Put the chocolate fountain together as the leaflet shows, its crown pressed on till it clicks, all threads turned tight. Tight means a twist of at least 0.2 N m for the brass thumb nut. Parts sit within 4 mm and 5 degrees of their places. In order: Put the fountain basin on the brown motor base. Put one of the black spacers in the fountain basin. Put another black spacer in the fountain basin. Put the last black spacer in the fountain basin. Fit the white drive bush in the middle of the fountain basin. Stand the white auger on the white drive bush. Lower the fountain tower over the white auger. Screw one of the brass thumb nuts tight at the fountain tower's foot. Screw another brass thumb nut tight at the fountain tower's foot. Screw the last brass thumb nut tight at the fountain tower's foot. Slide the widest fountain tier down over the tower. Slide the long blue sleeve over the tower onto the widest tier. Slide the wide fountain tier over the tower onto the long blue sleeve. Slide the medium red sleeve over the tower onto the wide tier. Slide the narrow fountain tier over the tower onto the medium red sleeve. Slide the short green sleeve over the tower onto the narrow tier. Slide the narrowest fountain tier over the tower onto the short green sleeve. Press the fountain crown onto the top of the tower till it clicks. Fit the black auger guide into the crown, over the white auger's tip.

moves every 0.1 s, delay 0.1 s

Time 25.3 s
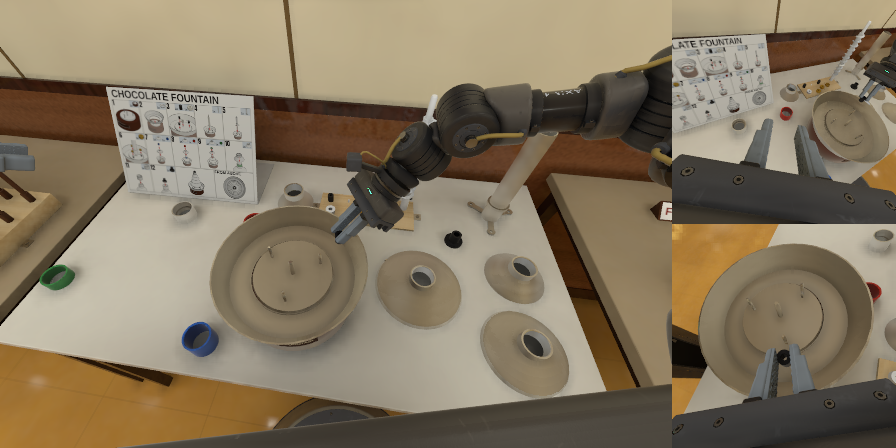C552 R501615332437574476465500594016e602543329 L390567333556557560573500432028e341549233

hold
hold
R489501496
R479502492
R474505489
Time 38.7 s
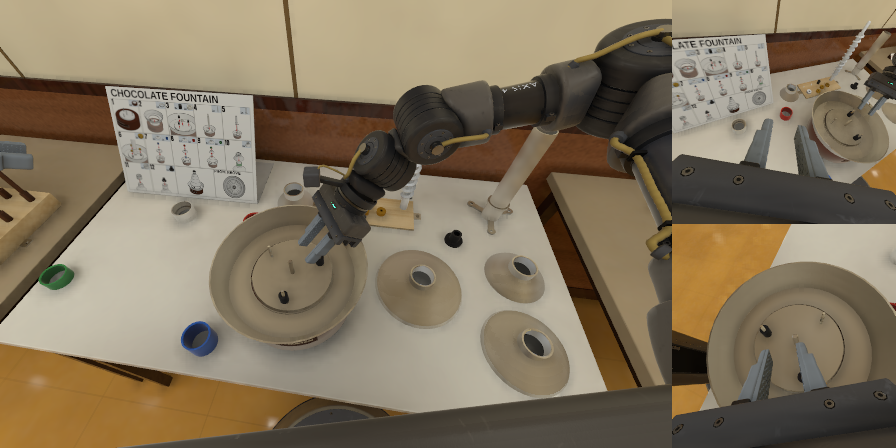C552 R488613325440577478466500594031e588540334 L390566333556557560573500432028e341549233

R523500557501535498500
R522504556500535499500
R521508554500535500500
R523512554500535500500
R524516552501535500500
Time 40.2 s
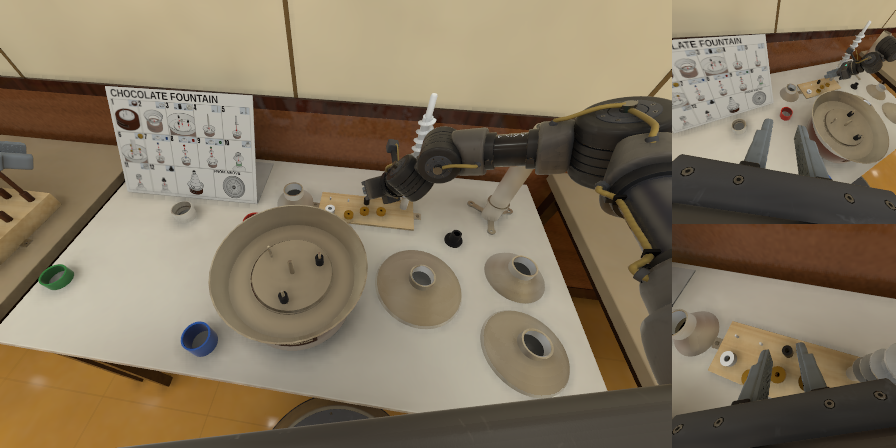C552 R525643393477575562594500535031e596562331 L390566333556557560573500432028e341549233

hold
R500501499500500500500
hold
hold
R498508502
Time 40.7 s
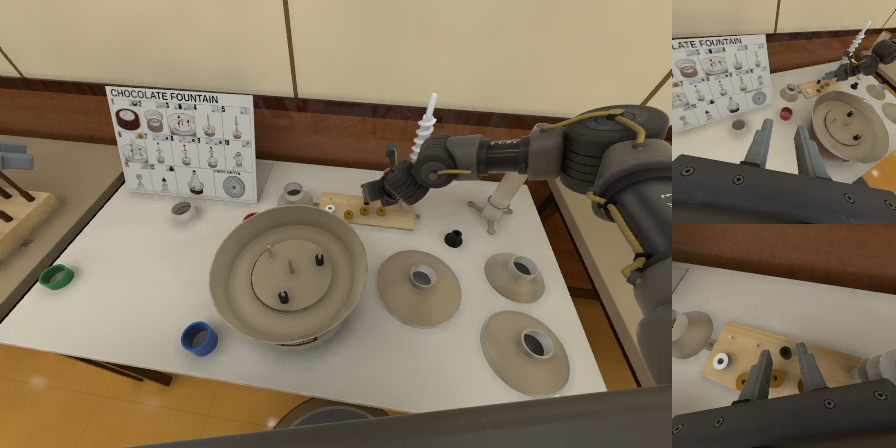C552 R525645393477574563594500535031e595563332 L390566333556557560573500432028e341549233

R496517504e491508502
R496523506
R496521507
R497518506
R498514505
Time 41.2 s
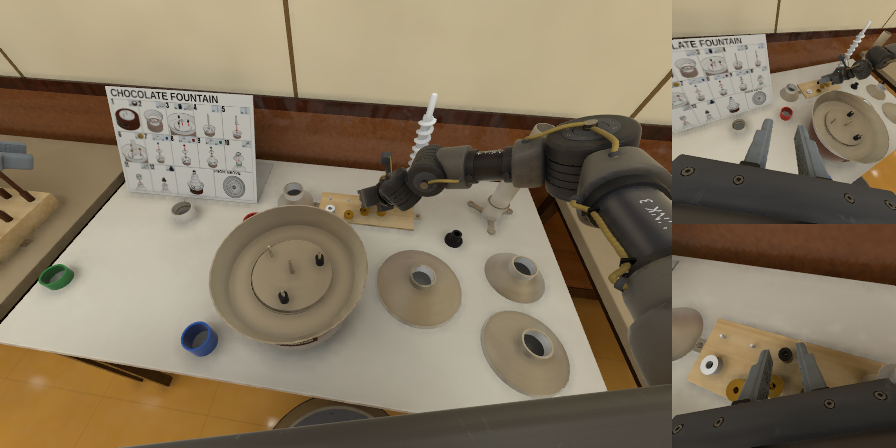C552 R523653396477575562594500535031e592567332 L390566333556557560573500432028e341549233

R499508503
hold
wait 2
R501500500500500500469
hold
hold
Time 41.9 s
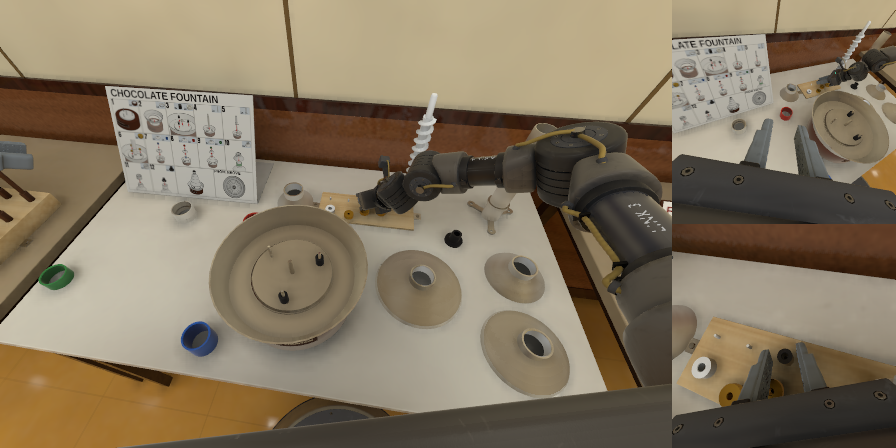C552 R523656397477574563594500535031e590570332 L390566333556557560573500432028e341549233

hold
hold
hold
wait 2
R500487500
R498473498500499500500
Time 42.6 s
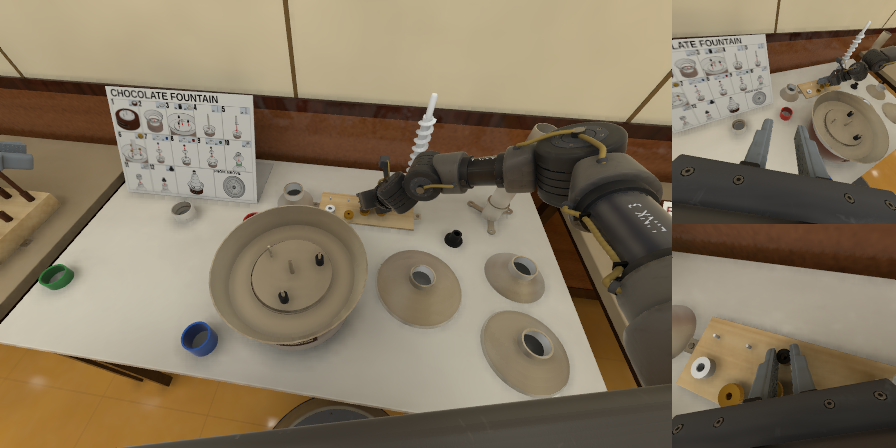C552 R523656397477575562594500535016e590570332 L390566333556557560573500432028e341549233

R493457491500495500500
R488450481500490500500
R480446470500484500500
R473449460500478500500e514463498
R469453453500475500500e510465498
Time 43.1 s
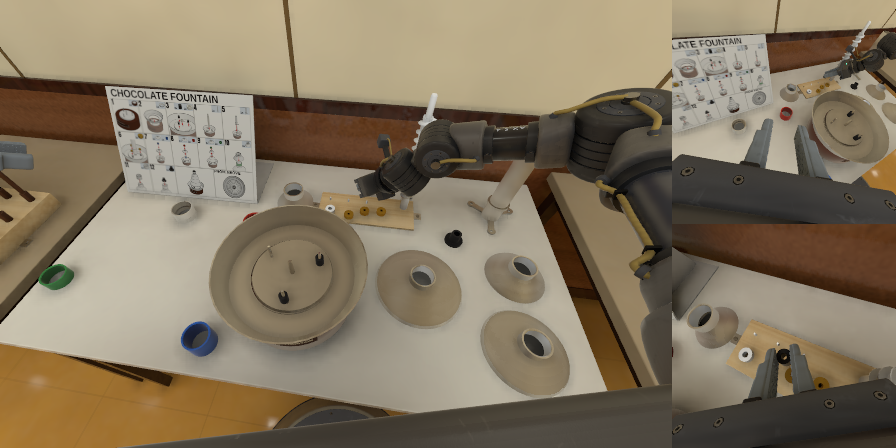C552 R517634389467574559587500549016e595558332 L390566333556557560573500432028e341549233

R467456449499473500500e507468497
R466461446499472500500e504472497
R464467443499472500500
R463475439500472500500
R462483436499472500500
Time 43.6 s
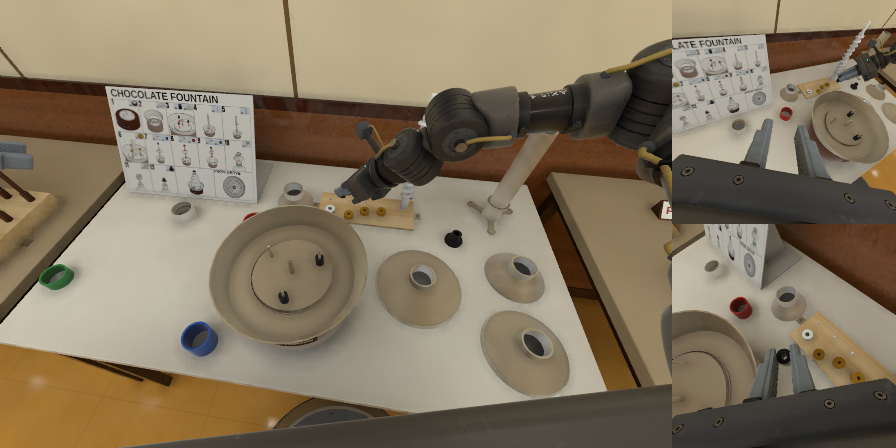C552 R501615363446574539558500582016e598543331 L390566333556557560573500432028e341549233

R462493434499472500500
R462500436499475500500e475501508
R461502445500480500500e469499509
R462500458500485501500
R467503476
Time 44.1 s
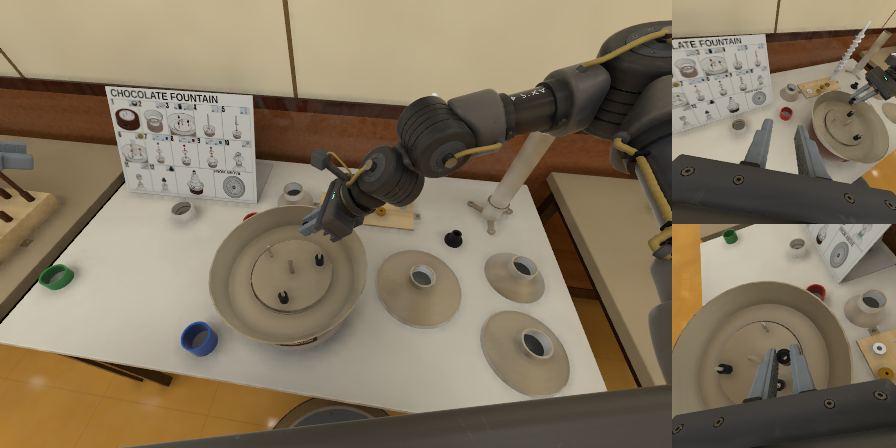C552 R481612333435574514520499598016e585540334 L390566333556557560573500432028e341549233

R475507492499497500500
R486507500
hold
hold
R501500500
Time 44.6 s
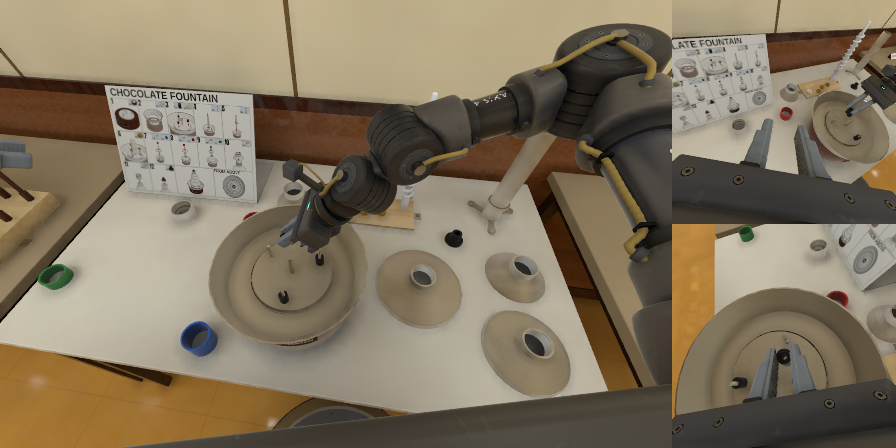C552 R474614331434575511517500599016e578542336 L390566333556557560573500432028e341549233

hold
R494501501
R484501503500499500500
R476503504
R474506505
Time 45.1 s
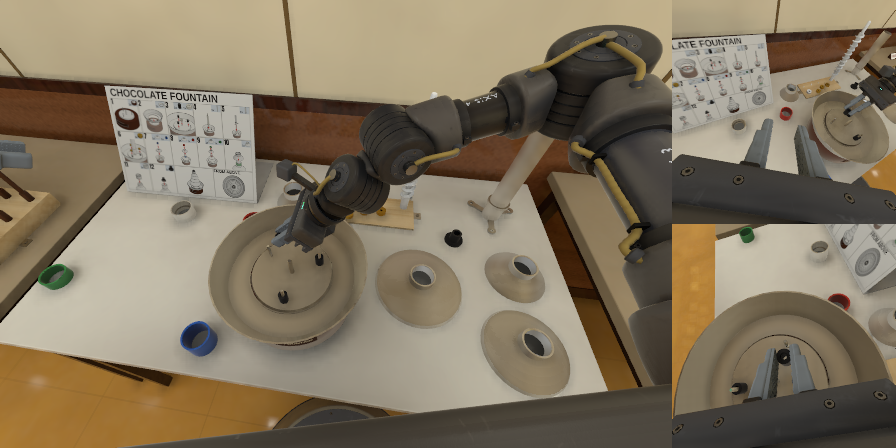C552 R471615331434575511516500599016e576543336 L390566333556557560573500432028e340549233

R480509503501500501500
R489511502
R498512501
R501513500500500500500
R501516500e498510501
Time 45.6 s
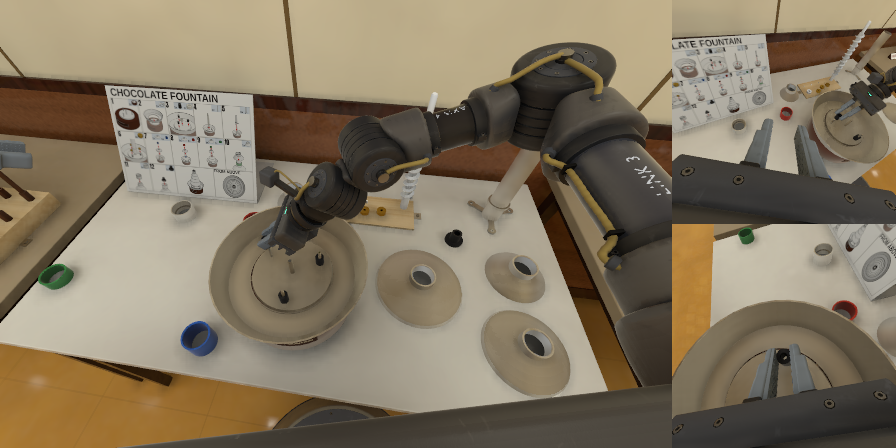C552 R464620333434574511516500599016e568547337 L390566333556557560573500432028e341549233

R500521500e497512501
R500523500e498515501
R500520500e499516500
R500513500e500512500
R500506500
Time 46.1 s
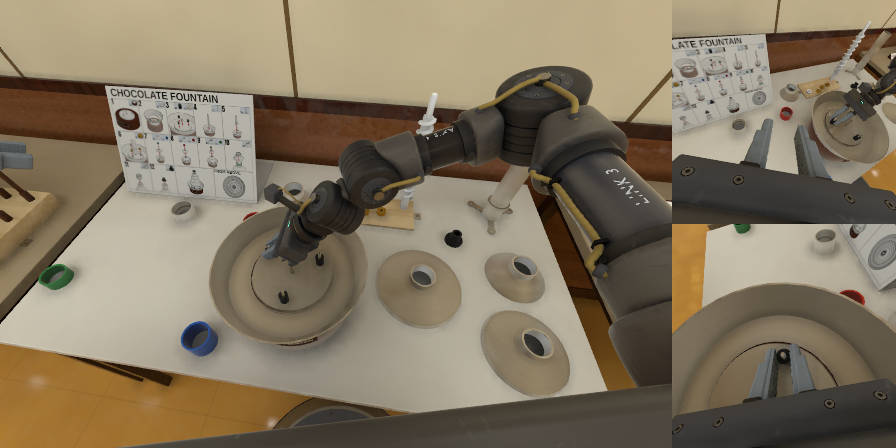C552 R464630332434574511516500599016e568554337 L390566333556557560573500432028e341550233

hold
hold
hold
R501501500500500500515
hold
R501500500
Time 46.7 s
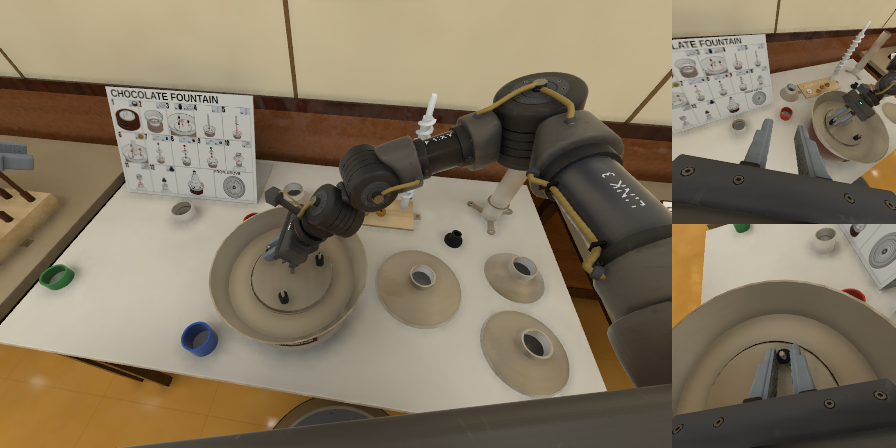C552 R464630333434574511516500599017e568556337 L390566333556557560573500432028e341549233

hold
hold
hold
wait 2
R506488499500500500509
R513476500
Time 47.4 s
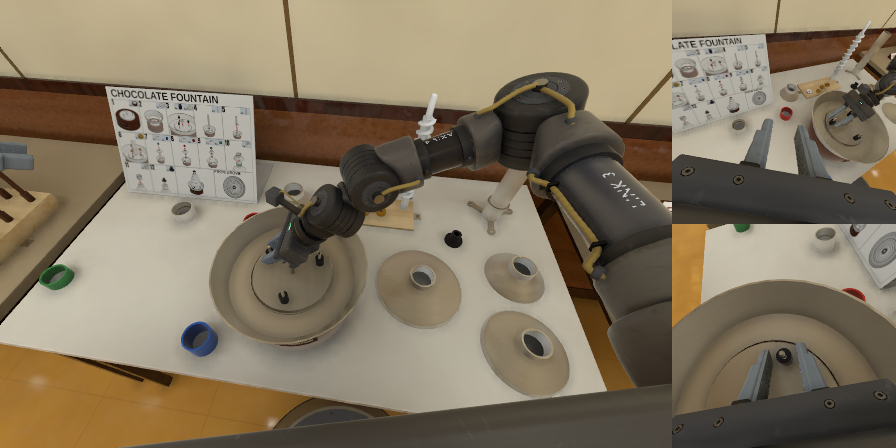C552 R464630333434574511516500599031e568556337 L390566333556557560573500432028e341549233

R522462508500503500500
R528459519500506499500
R532465539500510499500
R533478554499513499500
R535492564499515499500e527491494
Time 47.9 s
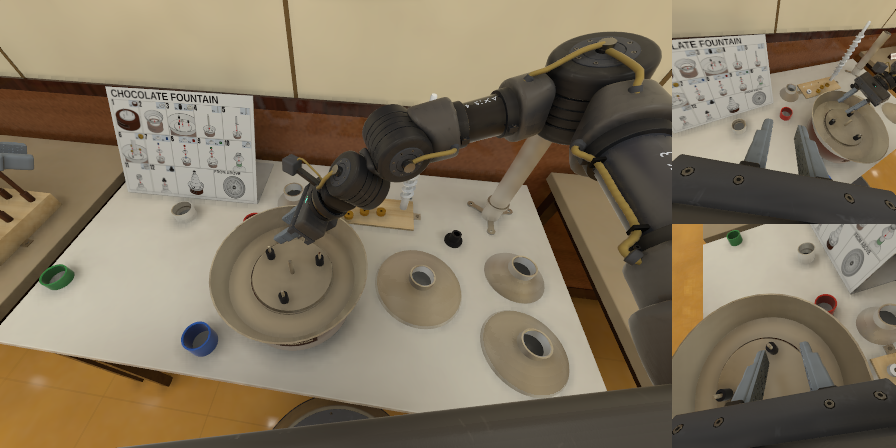C552 R475615340435574516523499597040e579543336 L390566333556557560573500432028e341549233

R536501566500516500500e522498495
R537514563500516500500
R535527558500517500500
R532541551500516500500
R527551544501515501500
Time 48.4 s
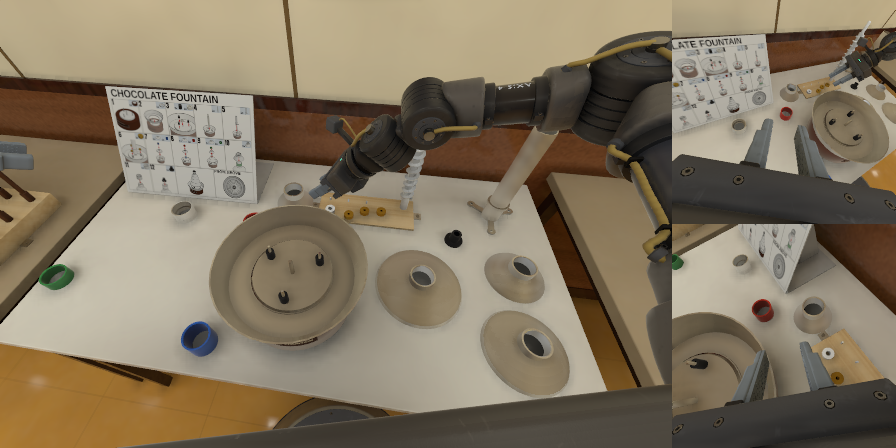C552 R492617370442575531547500588040e589544334 L390566333556557560573500432028e341549233

R519556533501512501500
R511556524501510500500
R502546515501506500500
R496533508
R495517503
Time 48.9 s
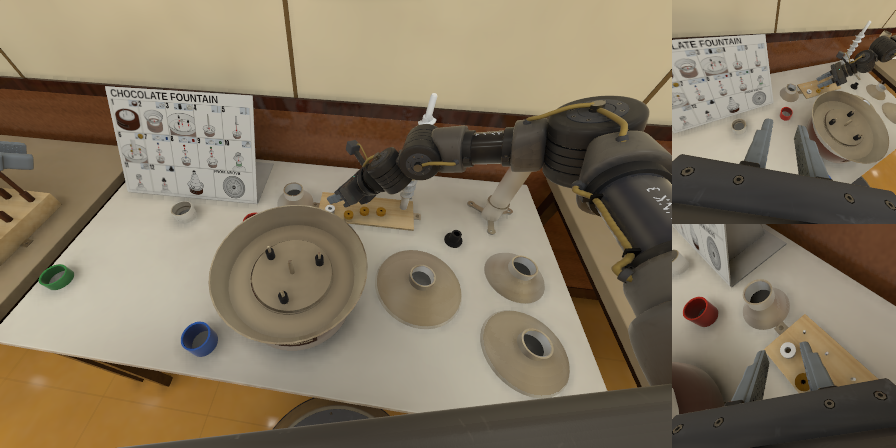C552 R500643386448574542563500577040e587565334 L390566333556557560573500432028e341549233

hold
hold
hold
hold
R497508502e494502501
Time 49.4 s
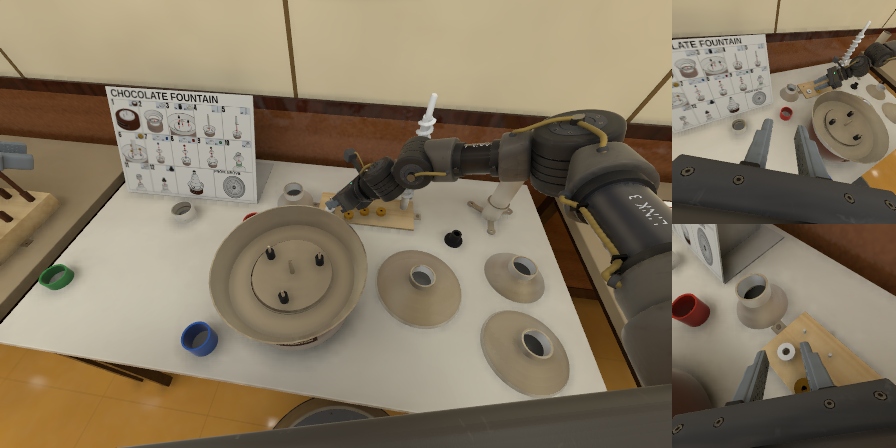C552 R499646386448574543563500577040e586566334 L390566333556557560573500432028e341549233

R494517504
R492523505
R493522505
R494518504
R496514503
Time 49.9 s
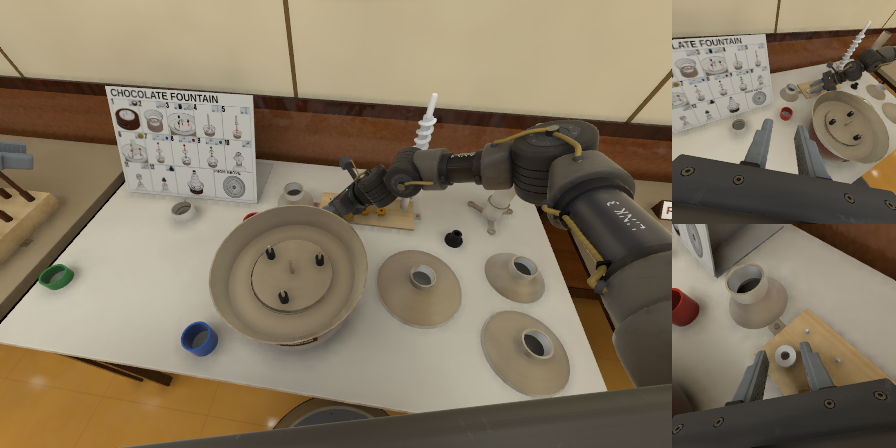C552 R496654388448574542563500577040e582571334 L390566333556557560573500432028e341549233

R498508502
hold
hold
hold
R500500500500500500460
hold
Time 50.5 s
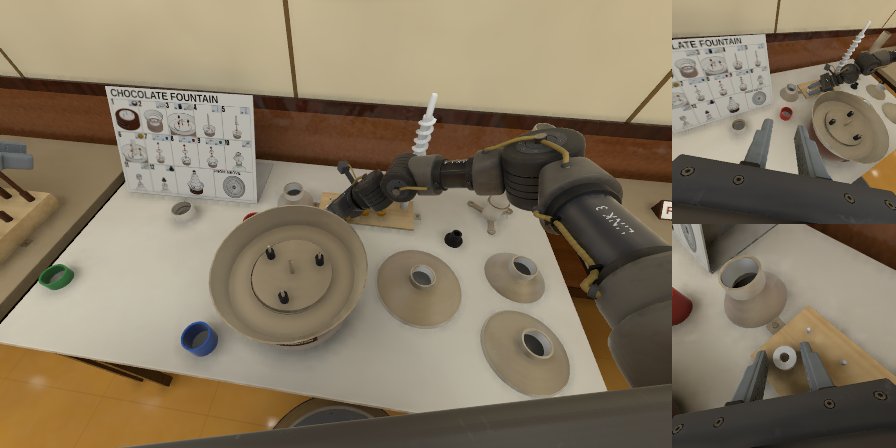C552 R495657389448574543563500577040e579574334 L390566333556557560573500432028e341549233

hold
hold
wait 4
R500487500
R500472499
R502453494500496500500
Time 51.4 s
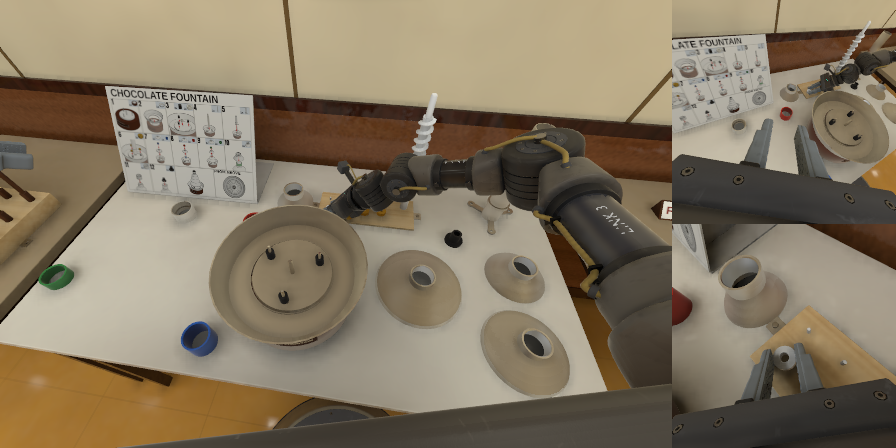C552 R495655389448574543563500577026e580571334 L390566333556557560573500432028e341549233

R504444486499491500500
R505438476500483500500
R506439466500478500500e528452495 Le500500500
R503443455500473500500
R500448446499471500500
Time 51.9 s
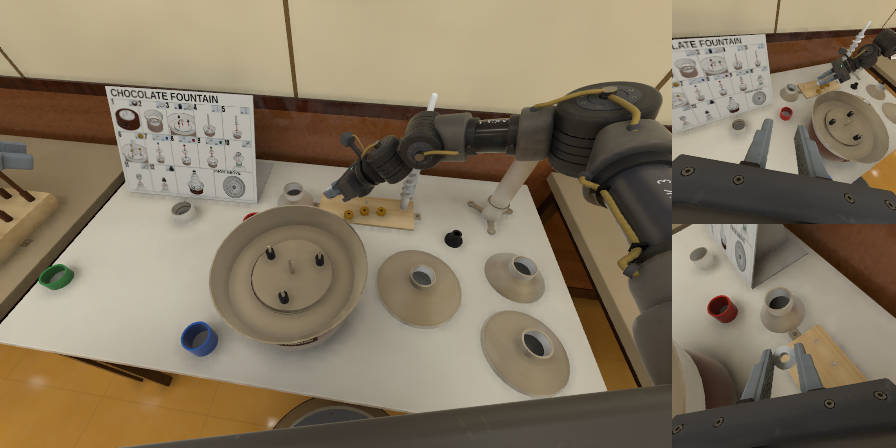C552 R497628379440574530544499590026e593550333 L390566333556557560573500432028e341549233

R495459437499468500500
R492468431499467500500
R490480426499466500500
R489489425499467500500e494487500
R486499430499470500500e486493504
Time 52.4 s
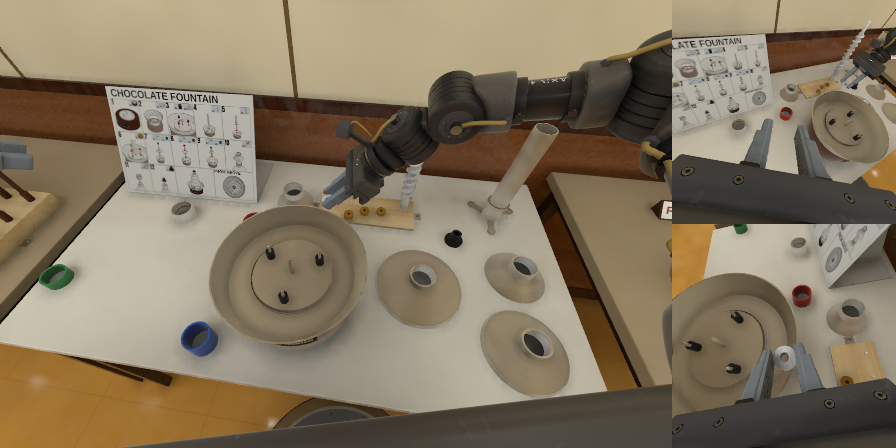C552 R495612351433574500499499600026e598540331 L390566333556557560573500432028e341549233

R482506440500475500500e480499507
R479510459500484500500e476505508
R480511477e478507507
R487507492
hold
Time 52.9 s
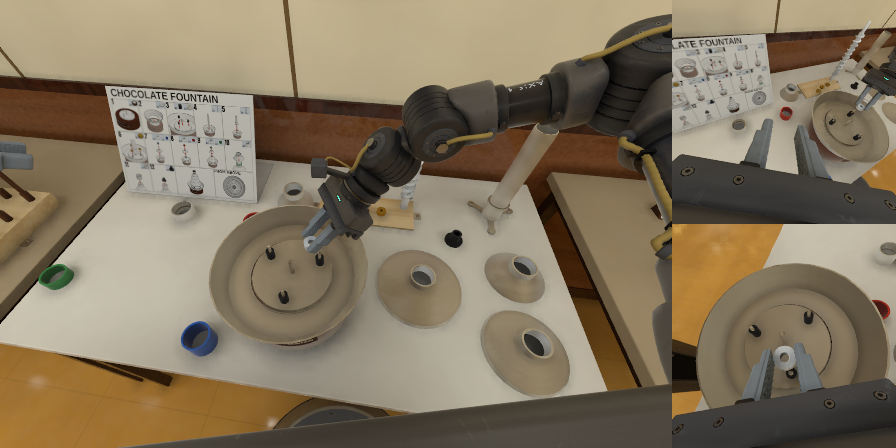C552 R486614326437574477465500594026e589539333 L390566333556557560573500432028e341549233

hold
hold
hold
R490501496
R480502492499499500500
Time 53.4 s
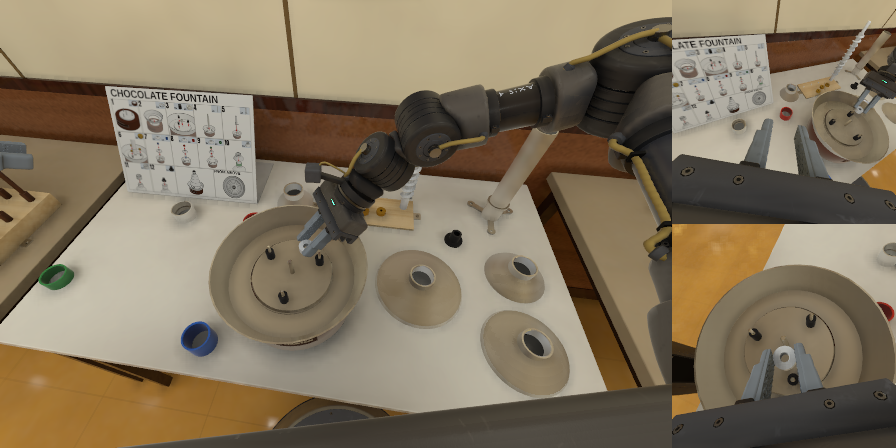C552 R485615326437574477465500594026e587540334 L390566333556557560573500432028e341549233

R477506490
R481510493
R490513496
R497513498
R501514500
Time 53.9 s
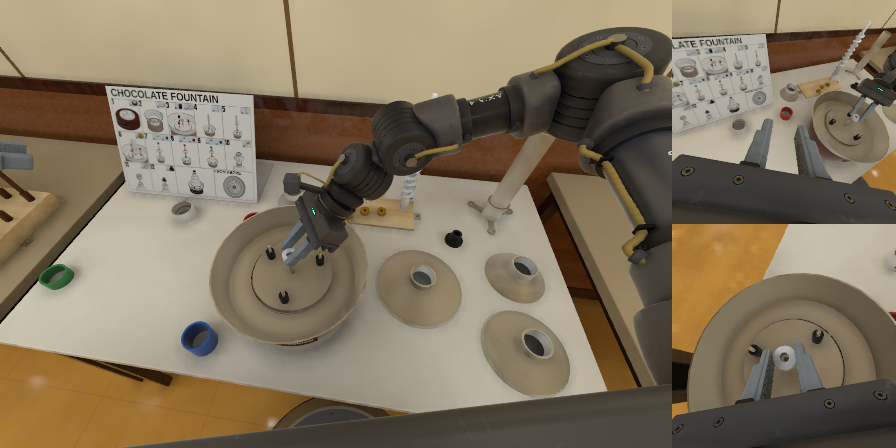C552 R477619322438574476465501594026e579545336 L390566333556557560573500432028e341549233

R500514500
R500520500
R500525500
R500523500
R501517500
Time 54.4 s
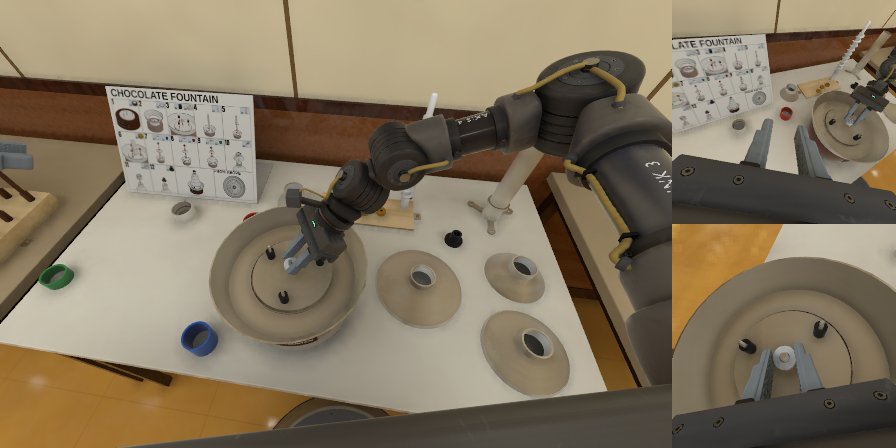C552 R477627322437574476465501594026e578550336 L390566333556557560573500432028e341549233

R501510499
hold
hold
hold
R500501500500500500514
R501500500
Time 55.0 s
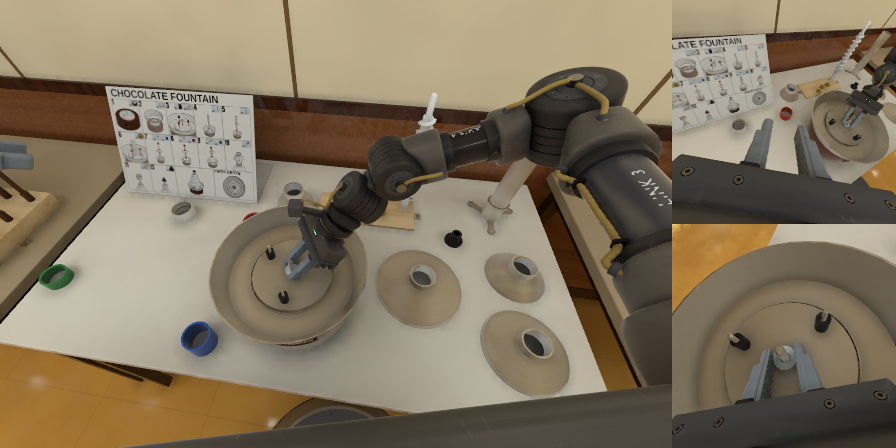C552 R477631322437574476465500594026e578554336 L390566333556557560573500432028e341549233

hold
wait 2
R500499500
hold
hold
R505488503500500500514e505487499 Le500500501
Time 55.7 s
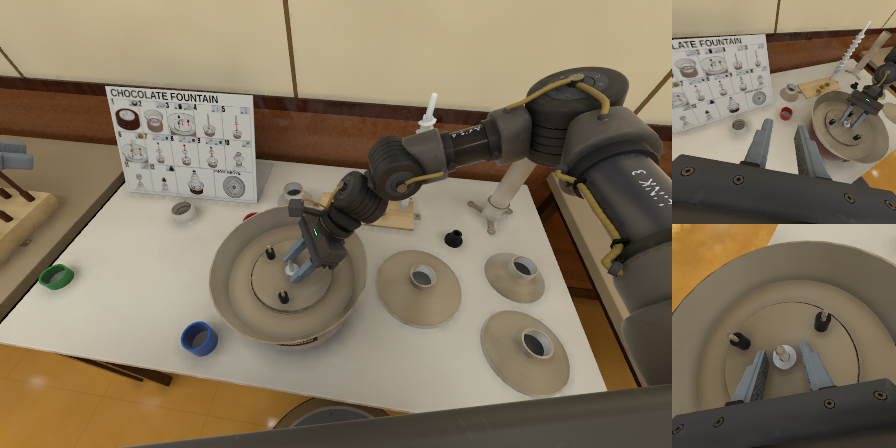C552 R477631322437574476465500594040e578554336 L390566333556557560573500432028e341549233

R513476505
R525464512500503501500
R537462517500507502500
R549468525501512504500
R558480530501516505500
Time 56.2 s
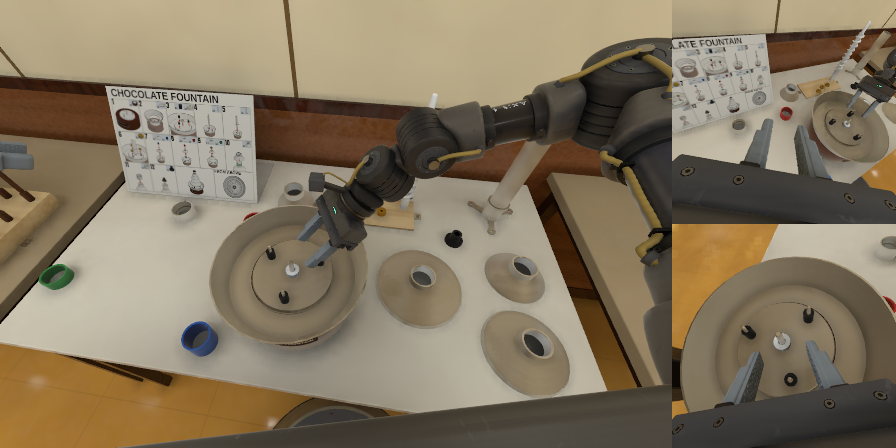C552 R490617329434573482473499596054e595544332 L390566333556557560573500432028e341549233

R563490533501519506500e571502468
R564494534501520507500e568504463
R564497534501521507500e564509459
R565500534501521507500
R564503534501521507500
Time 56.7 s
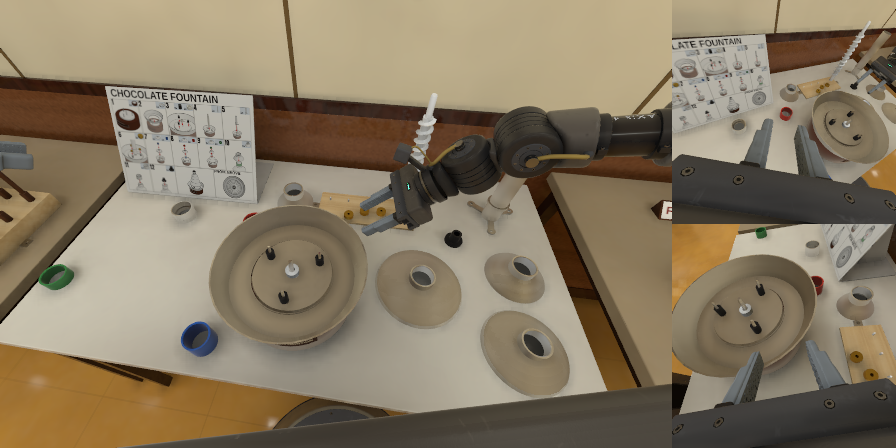C552 R521614345424565507506496600054e627547314 L390566333556557560573500432028e341549233

R565506536501522507500
R563509537501522507500
R562511539501523507500e528514464
R560513543502524507500e520513472
R556515545502523507500e513513480
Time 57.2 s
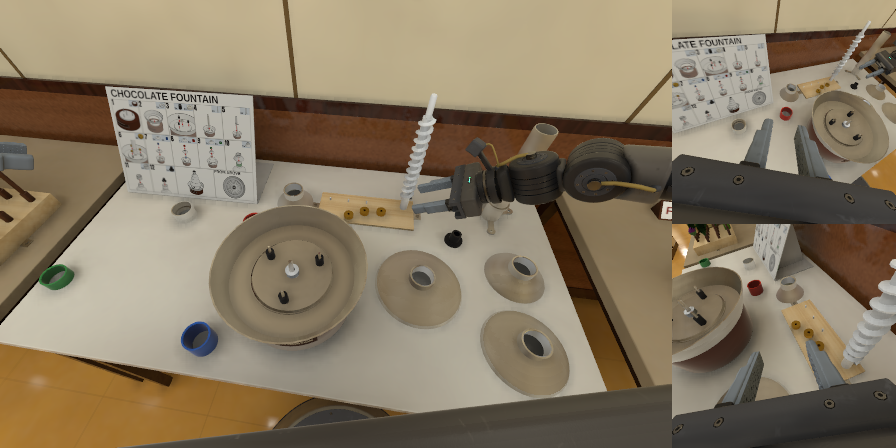C552 R548617362424556534539497592054e642554298 L390566333556557560573500432028e341549233

R545518546501521507500e503517494
R530519546501517506500e495516506
R509518536501511503500e488514516
R493515524e487510517
R489508511e490506513
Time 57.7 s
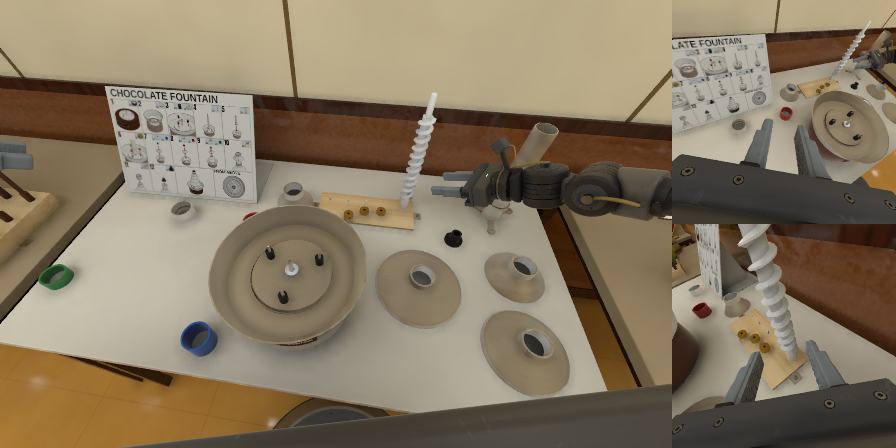C552 R564626382432549555563500577054e643560296 L390566333556557560573500432028e340549233

R494503504e496502505
Re500500500
hold
hold
R493504505
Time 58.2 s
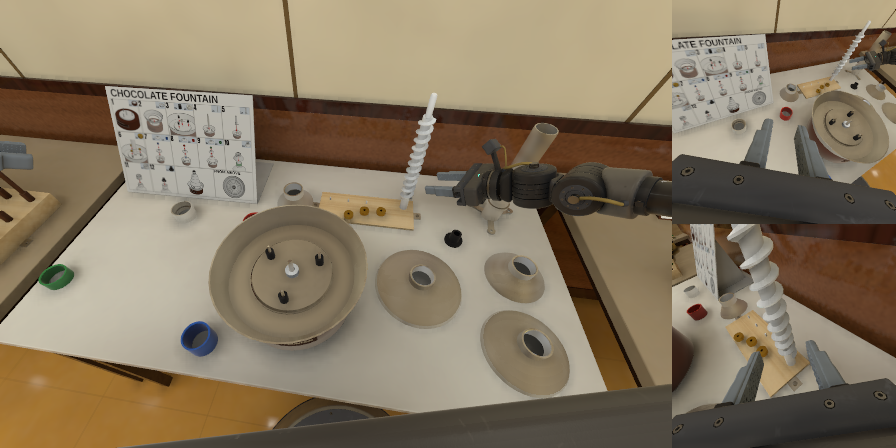C552 R562627383433549556564500577054e640562299 L390566333556557560573500432028e340549233

R486508510
R479513514500500501500
R478514516
R478515515
R481512514
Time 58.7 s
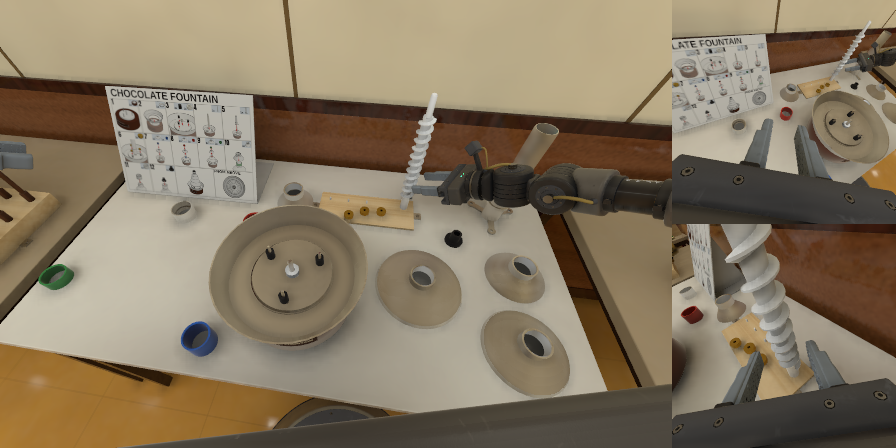C552 R554632389432548555564500577054e635565305 L390566333556557560573500432028e341549233

R485511511
R489508509
R494504505
hold
hold
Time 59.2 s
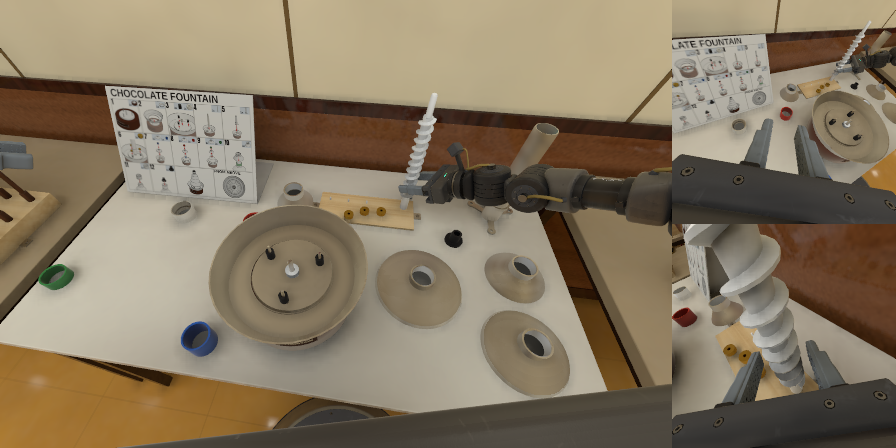C552 R548636393432548556564500577054e628569311 L390566333556557560573500432028e341549233

hold
R500500500
R500500500500500500460
R500500500500500500460
R500500500500500500460
R500500500500500500460
R500500500500500500463
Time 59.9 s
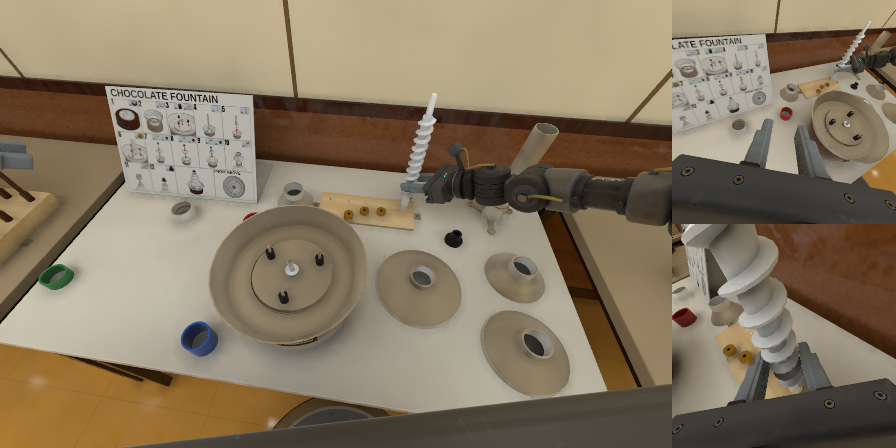C552 R548636393432548556564500577036e628569311 L390566333556557560573500432028e341549233

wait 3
R500487500
R500473500
R499455499e508472498
R496447496500498500500
R486445487500494500500
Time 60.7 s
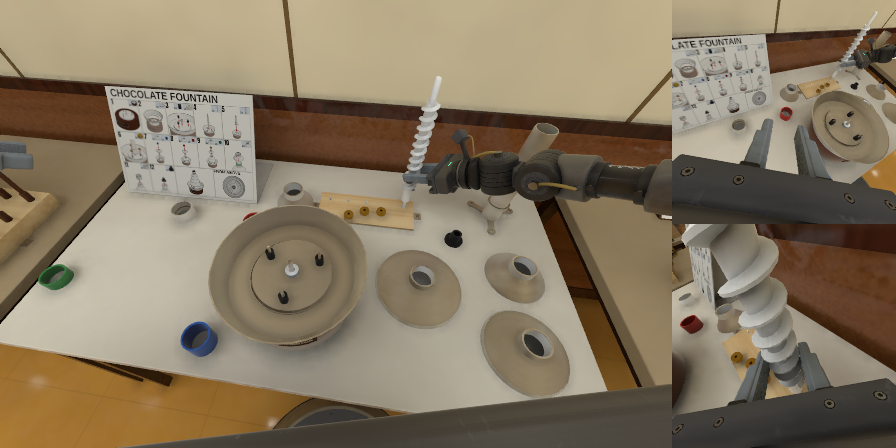C552 R548625393432548556564500577036e630564310 L390566333556557560573500432028e340549233

R476453477500490500500
R466461469500487500500
R461466464500484500500
R457471460500483500500
R456473459500482500500
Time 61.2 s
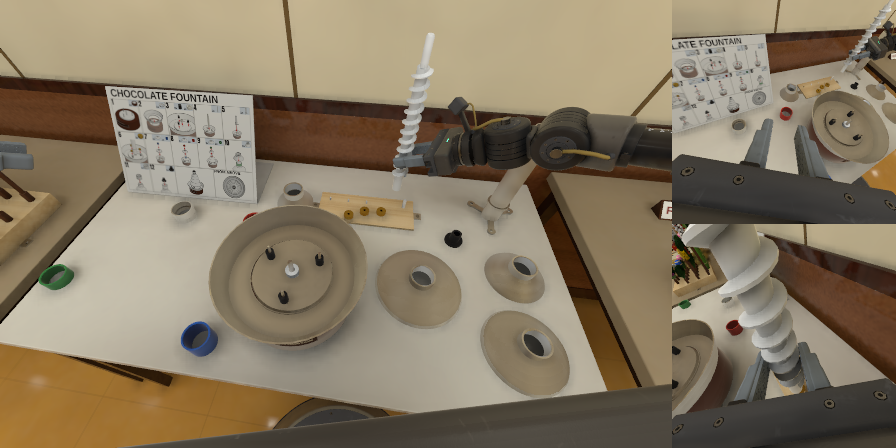C552 R534605380423549542548500588036e632552309 L390566333556557560573500432028e340549233

R456475458500482501500e488485510
R457476459500482501500e485484512
R456479457499482500500e482484514
R455481457499482500500e479487516
R455484456500482500500
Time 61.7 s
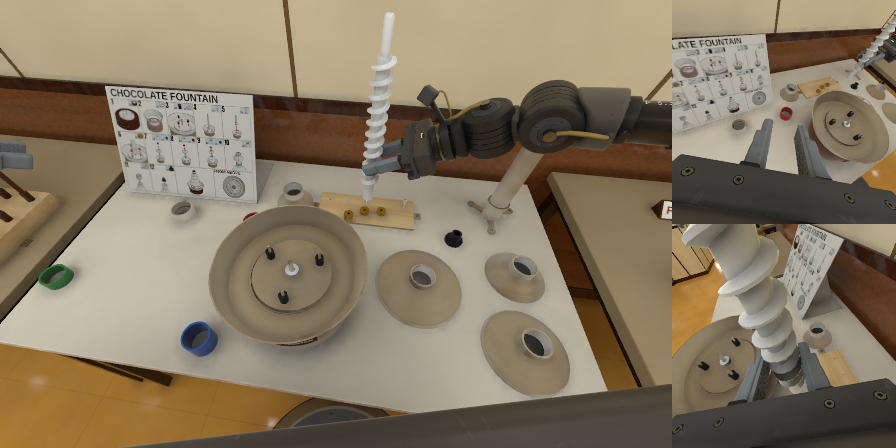C552 R511592358414549515517500599036e624543316 L390566333556557560573500432028e341549233

R456487456500481501500
R456489455500481501500
R456492456500481500500
R455495455500481500500e462492521
R455498455500481500500
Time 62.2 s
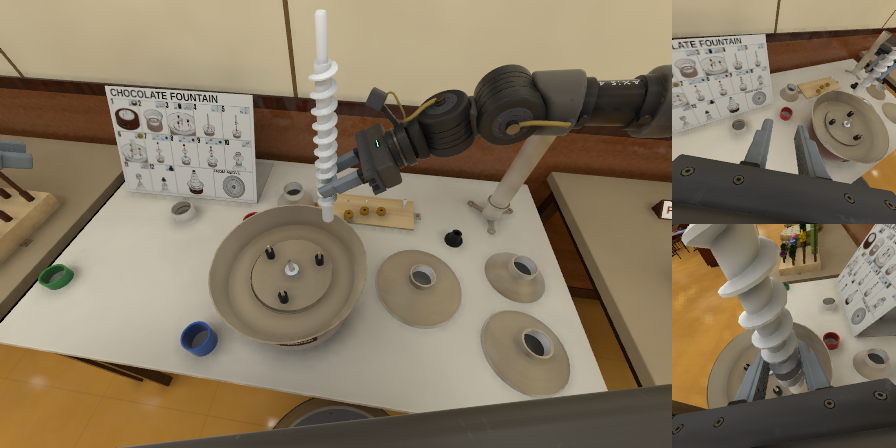C552 R491588339413548490489500599036e613541323 L390566333556557560573500432028e340549233

R459505458500483500500
R465513464500485501500
R478520477500490501500
R491522490
R500515498
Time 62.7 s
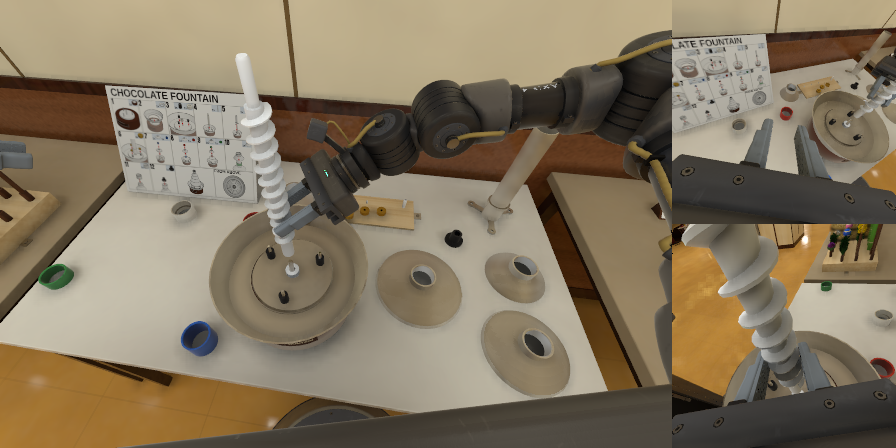C552 R475593322418548469465500594036e594542332 L390566333556557560573500432028e341549233

hold
R501500500
hold
hold
R500500501
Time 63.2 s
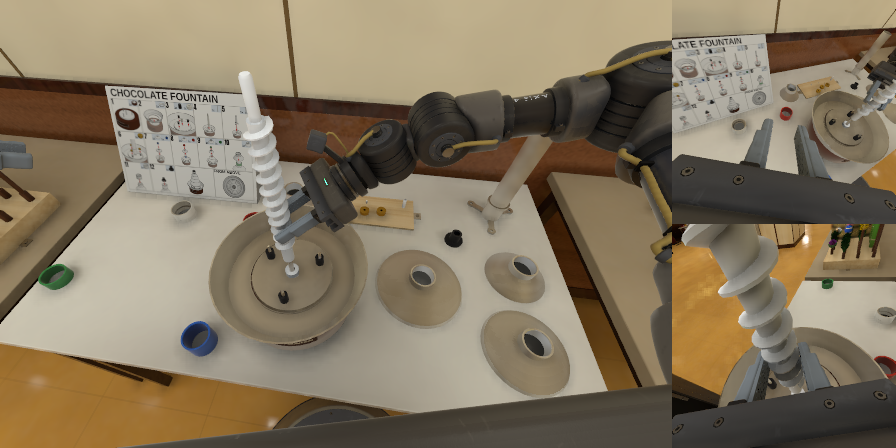C552 R475596322418548469465500594036e593545333 L390566333556557560573500432028e341549233

R500502501499500500500
R500503500
R500505499
R500505500
R500506500
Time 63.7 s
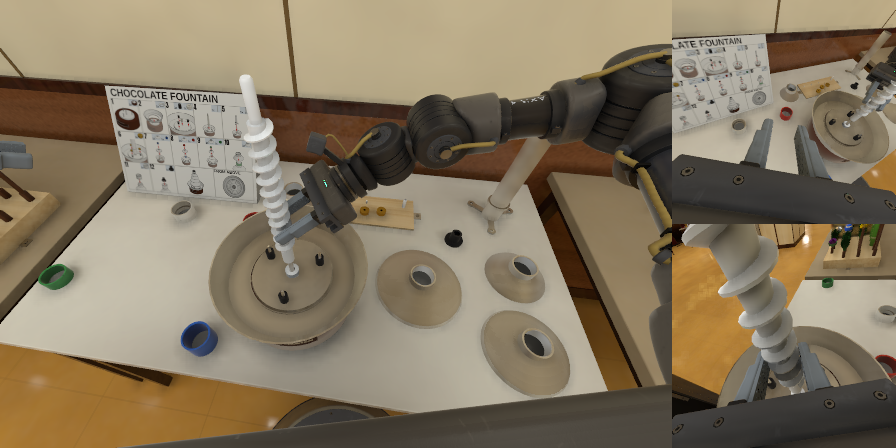C552 R475597322418548469465501594036e593546333 L390566333556557560573500432028e341549233

R501506500
R501506500
R500506500
R500506500
R500506500
